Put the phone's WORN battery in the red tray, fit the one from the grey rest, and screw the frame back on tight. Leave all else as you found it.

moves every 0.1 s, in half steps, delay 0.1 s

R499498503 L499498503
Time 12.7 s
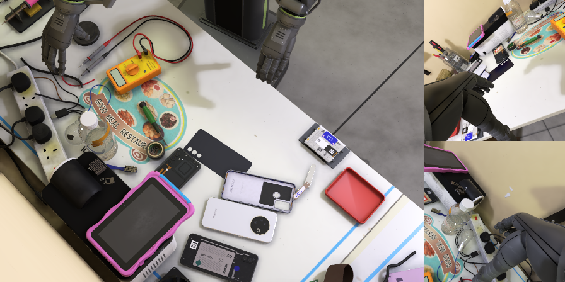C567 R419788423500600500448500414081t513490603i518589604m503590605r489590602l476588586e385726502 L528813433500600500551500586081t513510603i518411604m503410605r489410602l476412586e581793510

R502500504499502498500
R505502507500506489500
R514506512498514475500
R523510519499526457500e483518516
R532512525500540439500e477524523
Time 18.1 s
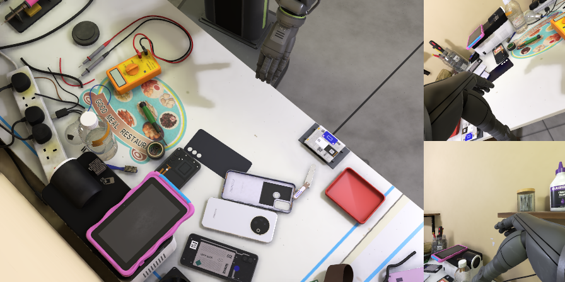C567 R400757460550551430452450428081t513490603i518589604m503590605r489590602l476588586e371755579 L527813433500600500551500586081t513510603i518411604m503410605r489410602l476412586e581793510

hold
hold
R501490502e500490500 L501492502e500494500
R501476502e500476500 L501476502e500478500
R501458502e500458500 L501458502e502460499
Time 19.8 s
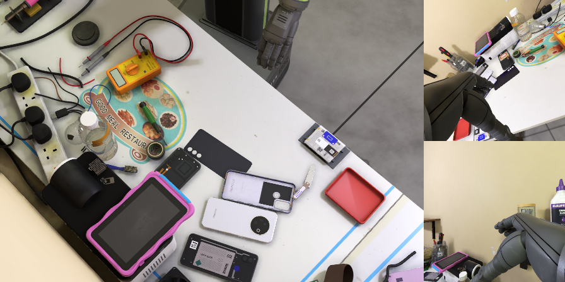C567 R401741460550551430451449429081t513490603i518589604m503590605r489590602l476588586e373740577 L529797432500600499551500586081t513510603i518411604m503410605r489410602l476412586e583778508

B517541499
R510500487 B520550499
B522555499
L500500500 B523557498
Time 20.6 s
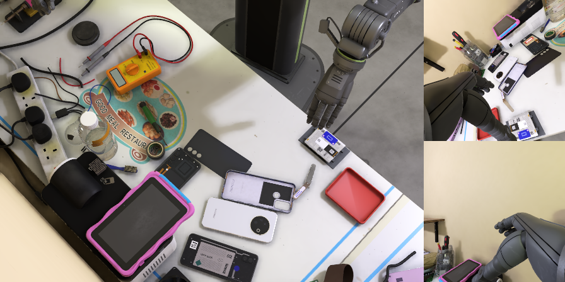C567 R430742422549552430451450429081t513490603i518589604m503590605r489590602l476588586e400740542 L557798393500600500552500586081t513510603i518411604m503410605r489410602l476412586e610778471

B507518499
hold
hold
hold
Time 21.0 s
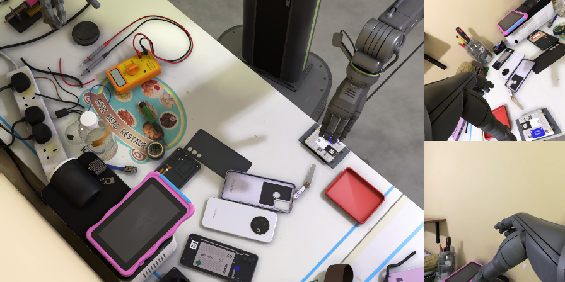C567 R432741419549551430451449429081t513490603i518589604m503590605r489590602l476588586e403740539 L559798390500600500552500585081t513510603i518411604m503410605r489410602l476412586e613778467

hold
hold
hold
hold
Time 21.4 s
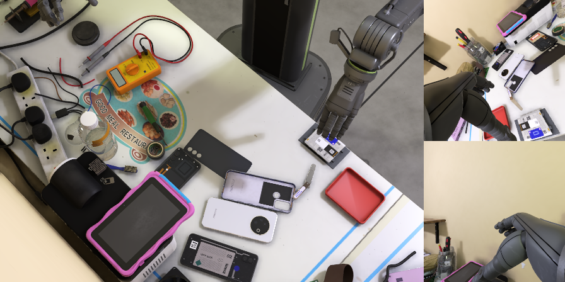C567 R432742419549551430451450429081t513490603i518589604m503590605r489590602l476588586e403740538 L559798390500600500552500585081t513510603i518411604m503410605r489410602l476412586e613778467

hold
hold
hold
hold
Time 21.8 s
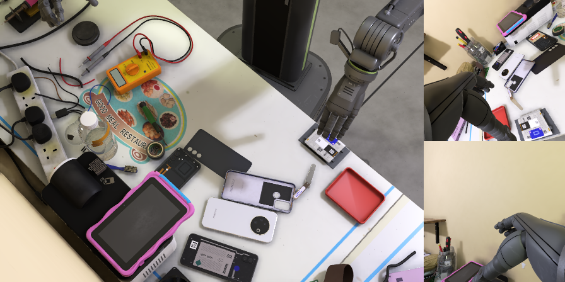C567 R432742419549551430451449429081t513490603i518589604m503590605r489590602l476588586e403740538 L559798390500600500552500585081t513510603i518411604m503410605r489410602l476412586e613778467

hold
Lm500503500
Li498500500m500520498r500513501l500504502
Li496500500m501543484r500537494l502524506
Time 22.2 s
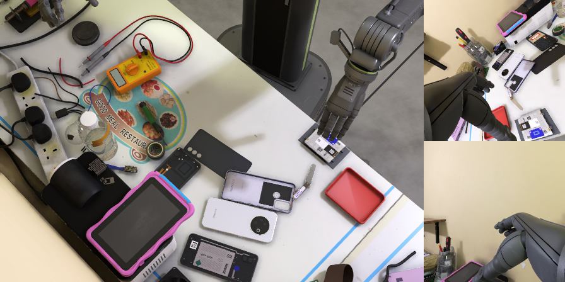C567 R432742419549551430451449429081t513490603i518589604m503590605r489590602l476588586e403740538 L559798390500600500552500585081t513510603i517411604m503417605r489413603l476413586e613778467

Li496500500m502546463r502552471l505549493
Li497500500m501528464r502539456l506549469
Lm501509478r502517465l504526462
Lm500502493l501506473
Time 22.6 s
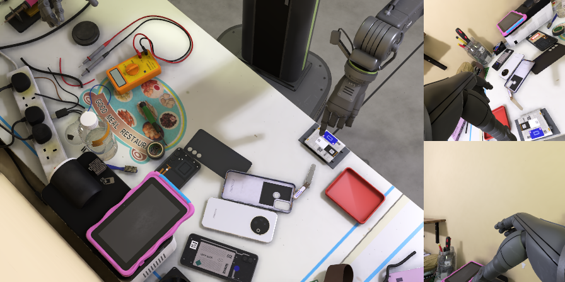C567 R432742419549551430451449429081t513490603i518589604m503590605r489590602l476588586e403740538 L559798390500600500552500585061t513511603i513411604m505462567r491466562l482468562e613778467

Lm500501495r500500497l500499490
L498500501r500500498l500500496
L478496499500514506500e519486479
L448494496501532517500r500500498e542466450
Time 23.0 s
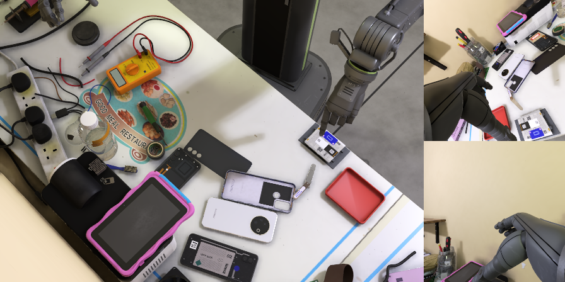C567 R432742419549551430451449429081t513490603i518589604m503590605r489590602l476588586e403740538 L558798390499600500553500585061t513511603i513411604m505463562r491466558l482468551e613778466

L425492492499546524500r500500498e551454426
L414494493498552527500e536464420
L408496493498554527500
L405498496496554526500
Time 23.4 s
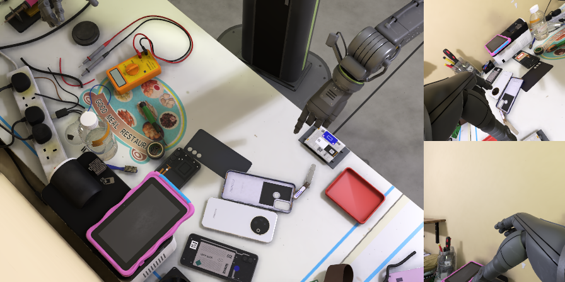C567 R432742419549551430451449429081t513490603i518589604m503590605r489590602l476588586e403740538 L543797389486599502575509566061t513511603i513411604m505463562r492467556l482468550e620772453

L404500499494554526500
L402504500491554525500
L403506502489554526500
L401510502487554525500e451524434
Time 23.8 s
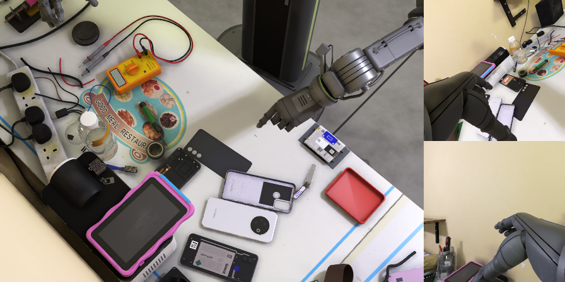C567 R432742419549551430451450429081t513490603i518589604m503590605r489590602l476588586e403740538 L526798389473596505589523538061t513511603i513411604m505463562r492467556l482468550e616773440

L400512505486554523500e438532439
L398518506483554520500e424538443
L396522507480554519500
L395530507477554516500
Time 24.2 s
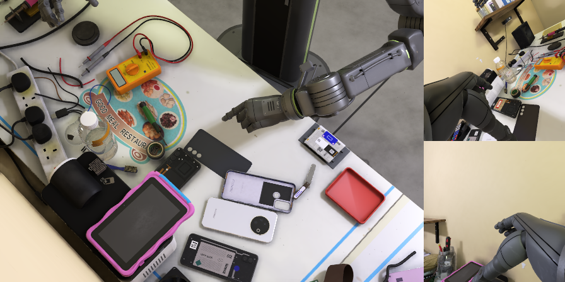C567 R432742419549551430451450429081t513490603i518589604m503590605r489590602l476588586e403740538 L508801389464593506593536506061t513511603i513411604m505463562r492467556l482468550e604779430

L396536505473552513500
L397544502469550509500
L401554496465548504500
L404562488459544500500
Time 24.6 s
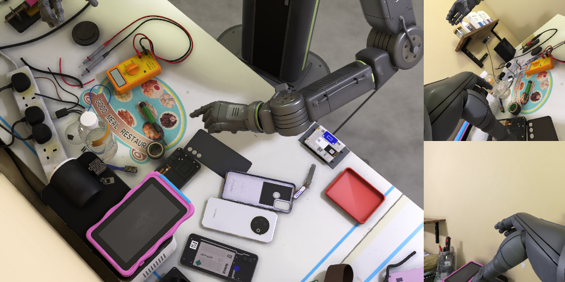C567 R432742419549551430451450429081t513490603i518589604m503590605r489590602l476588586e403740538 L491809389460591503588539472061t513511603i513411604m505463562r492467556l482468550e587783422

L415568477452536494500
L424572469449530491500
L437574459447522488500
L448574454449518487500
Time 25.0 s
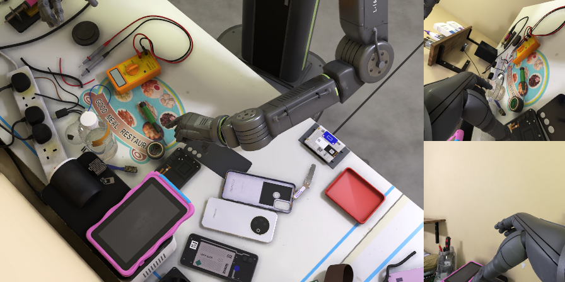C567 R431742419549551430451450429081t513490603i518589604m503590605r489590602l476588586e403740538 L477821384463591484581524446061t513511603i513411604m505463562r492467556l482468550e572784417

L461568453452512488500
L473558457459508489500
L485538469470504491500
hold
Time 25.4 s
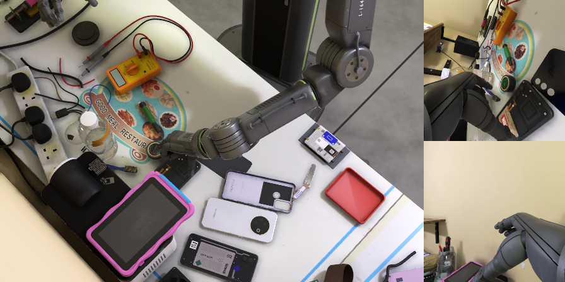C567 R431742419549551430451450429081t513490603i518589604m503590605r489590602l476588586e403740538 L471832375467587464578504438061t513511603i513411604m505463562r492467556l482468550e563784415

hold
hold
hold
hold
hold
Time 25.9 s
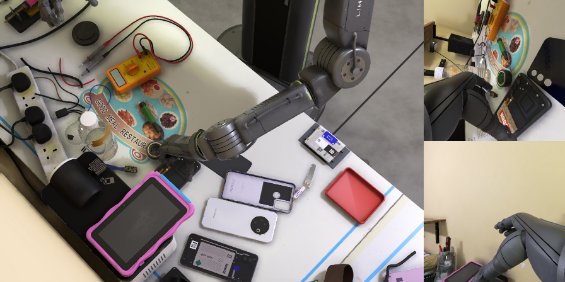C567 R431742419549551430451450429081t513490603i518589604m503590605r489590602l476588586e403740538 L471833375468587462578501438061t513511603i513411604m505463562r492467556l482468550e563784415

L503498501
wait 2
L488512488
L475526476
L471534473
L479534481500498500500
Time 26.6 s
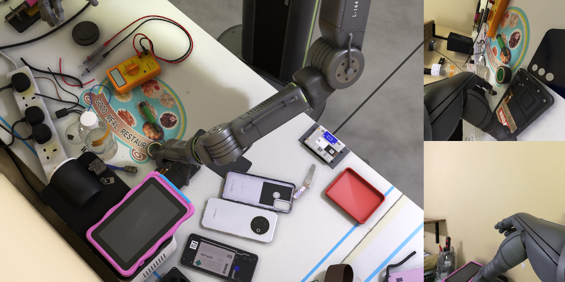C567 R432742419549551430451450429081t513490603i518589604m503590605r489590602l476588586e403740538 L467836372468587462578502437061t513511603i513411604m505463562r492467556l482468550e557783414

L489530489
L497526499
L502522499498500501500
L503520501
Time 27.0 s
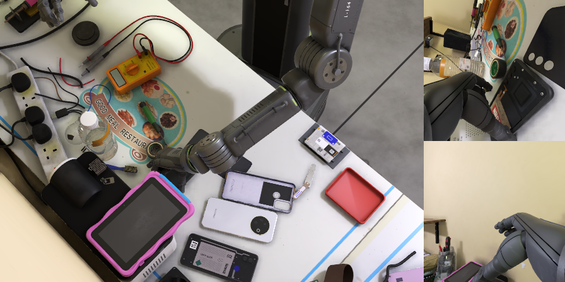C567 R431742419549551430451449429081t513490603i518589604m503590605r489590602l476588586e403740538 L466841370468587462578501438061t513511603i513411604m505463562r492467556l482468550e553782414

L503516501
L503512501
hold
hold
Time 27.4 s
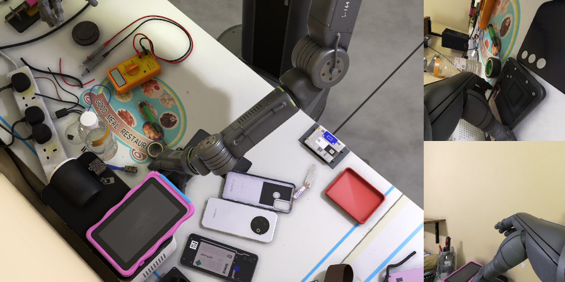C567 R431742419549551430451449429081t513490603i518589604m503590605r489590602l476588586e403740538 L466844370468587461578501438061t512511603i513411604m505463562r492467556l482468550e552782414

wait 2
Lt501497501i500502501
Lt501492502i500508502
Lt501488501i500511501
Lt501491501i500508501
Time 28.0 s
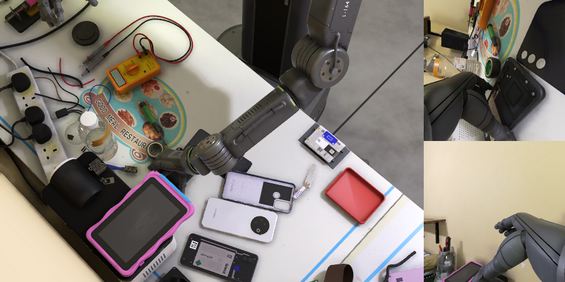C567 R432742419549551430451449429081t513490603i518589604m503590605r489590602l476588586e403740538 L466844370468587461578501438057t511509603i512416605m505463562r492467556l482468550e552782414

Lt502498501i501503500
Lt502488502i501510502m500500499r500500499l500499499
Lt503476502i502522503m500500497r500500497l501500498
Lt503465500i502532501l501500498
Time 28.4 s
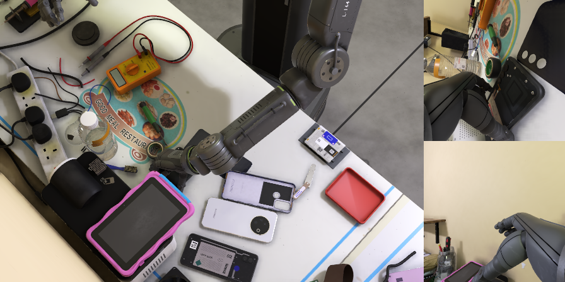C567 R431742419549551430451449429081t513490603i518589604m503590605r489590602l476588586e403740538 L466843370468586461578501438052t510505604i512418605m505463562r492467555l482467550e552782414

Li503532500m500500497r500500497l501500498
Lt504467499i502533499m500500497l501500498
Lr500500498l501500498
Li502532499m500500497r500500498l500500498
hold
Lt505467499m501500498r500500498l500500498
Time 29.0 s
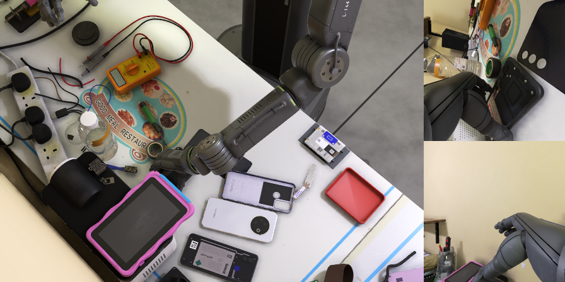C567 R432742419549551430451449429081t513490603i518589604m503590605r489590602l476588586e403740538 L466843370468586461578501438050t510504604i511419606m505463556r492467551l482467546e552782414

Lm501500498r500500498
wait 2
L502498499m500499499r500499499l500499499
L502494499
L503490501
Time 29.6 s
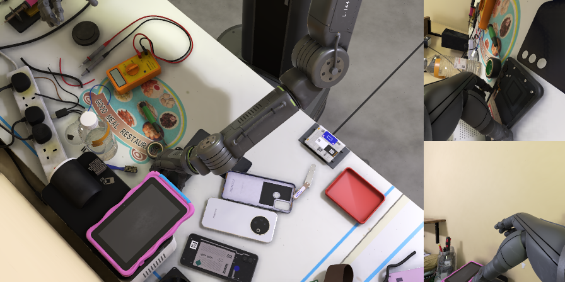C567 R431742419549551430451450429081t513490603i518589604m503590605r489590602l476588586e403740538 L466843370468587461578501438050t511503604i512419606m506462553r492466548l482466544e552782414

L503484501
L503478503t502467499r500499499l500499499
L503474501
L503472501
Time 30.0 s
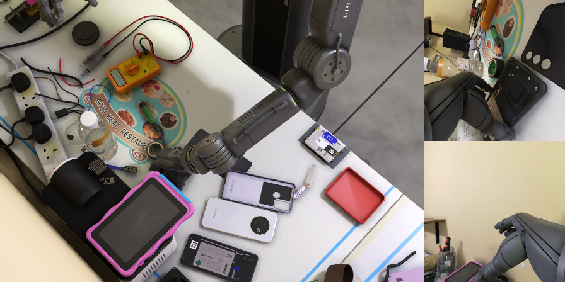C567 R431742419549551430451449429081t513490603i518589604m503590605r489590602l476588586e403740538 L466841370468587461578501438050t514504605i512419606m506462553r492465548l482465543e553782414

L503474501t499467499r499499499
L503480501
hold
hold
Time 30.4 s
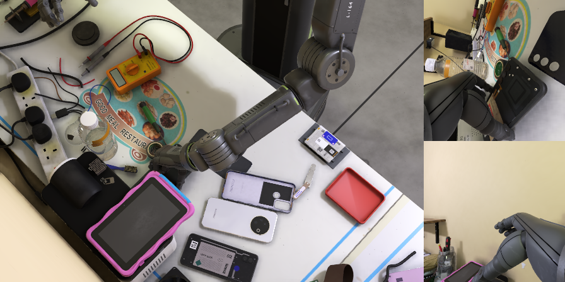C567 R431742419549551430451450429081t513490603i518589604m503590605r489590602l476588586e403740538 L466837370468587461578501438050t512503605i512419606m506462553r491465547l482465542e555782413

hold
L522498521
L544498542
L560498560
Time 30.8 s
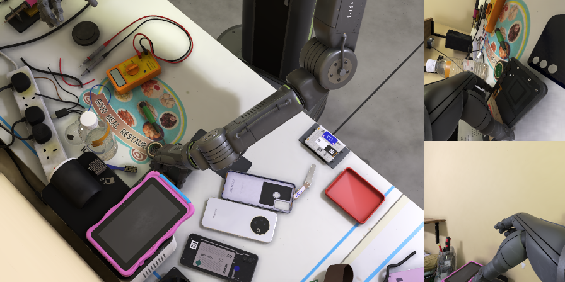C567 R431742419549551430451450429081t513490603i518589604m503590605r489590602l476588586e403740538 L468837373468587461579501438050t512503605i512419606m506462553r491465547l482465542e559784415

L565496562
L562498559500494500500
L557498554500484500500
L553500549500472500500t499467499i503532499r500499500
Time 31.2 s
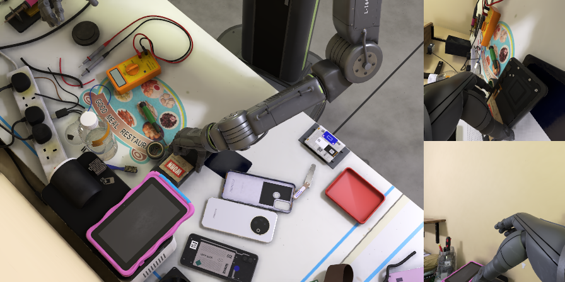C567 R432742419549551430451449429081t513490603i518589604m503590605r489590602l476588586e403740538 L479837383470586460581501441050t512503605i512419606m506462553r491465547l482465542e573787421

L550500546500464500500
L547498545501458502500
L548498543501456502500e536524591
L546498543500456500500
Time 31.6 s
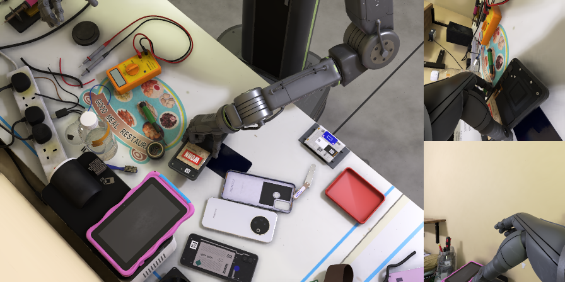C567 R432742419549551430451449429081t513490603i518589604m503590605r489590602l476588586e403740538 L488837390479587454592502461050t510503604i514419606m506462553r491464547l482465542e583790433

L548498543500456500500t503468499
L548498543500456500500
L547498541500454500500
L548500536499454498500
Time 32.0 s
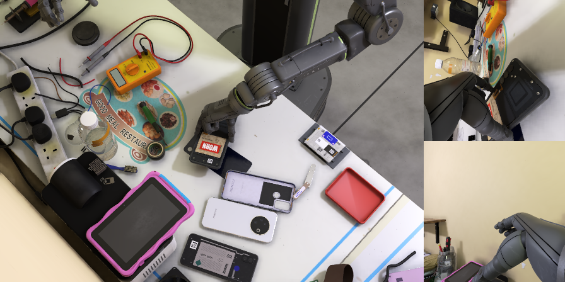C567 R432742419549551430451449429081t513490603i518589604m503590605r489590602l476588586e403740538 L496837397492587451599502487050t510504604i514419606m506462553r491464547l482465542e586793452

L551502533499454498500e494500609
L551502528499454498500e496494595
L552502526499454498500e498490583
L551502522500456500500t503467499e496488578
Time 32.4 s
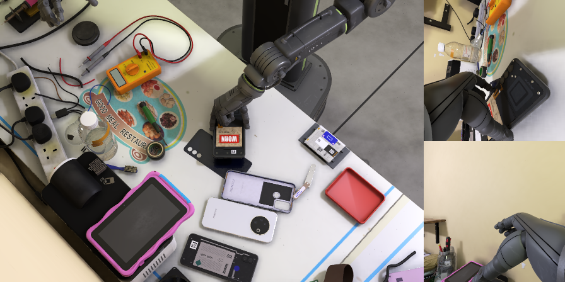C567 R431742419549551430451449429081t513490603i518589604m503590605r489590602l476588586e403740538 L505837402506587451599501514050t511504604i514419606m506462553r491464547l482465542e586793469

L551502522500456500500e494486574
L549504525500456500500e491484571
L551504524499454498500e487484568
L551504524499454498500e486482564
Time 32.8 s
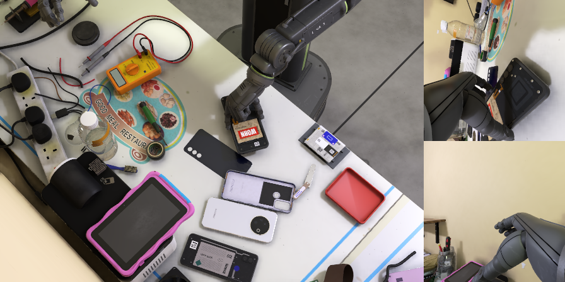C567 R431742419549551430451450429081t513490603i518589604m503590605r489590602l476588586e403740538 L514838406518587454592502540050t512504604i514419606m506462553r491464547l482465542e585790481

L549504523499458498500e486482556
L535506516500470500500e492488534
L519512509500484500500e500496511
L508516503e506502493
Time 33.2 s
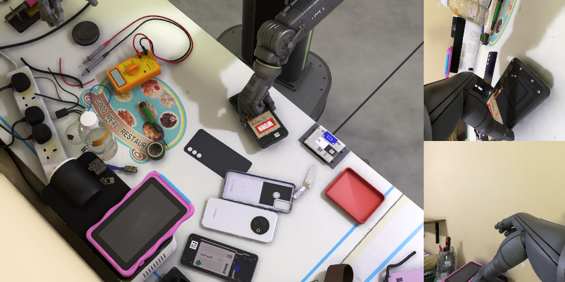C567 R431742419549551430451449429081t513490603i518589604m503590605r489590602l476588586e403740538 L521839409527587458582501557050t512504604i513419606m506462553r491464547l482465542e584788488

L503518501e509504485
L501516502e510504483
L501514502t503467499e510504483
L501512502e512502482
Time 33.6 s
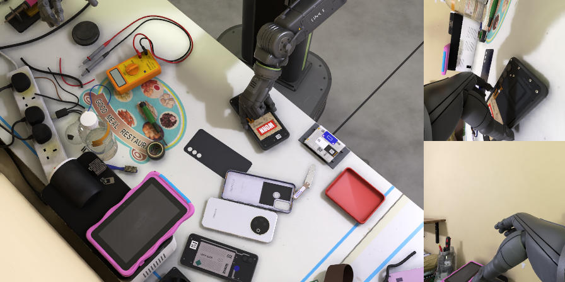C567 R431742419549551430451450429081t513490603i518589604m503590605r489590602l476588586e403740538 L521842409528587459582501558050t512504604i513419606m506462553r491464547l482465542e585788486

L503510501e510502483
Le508502488
hold
hold
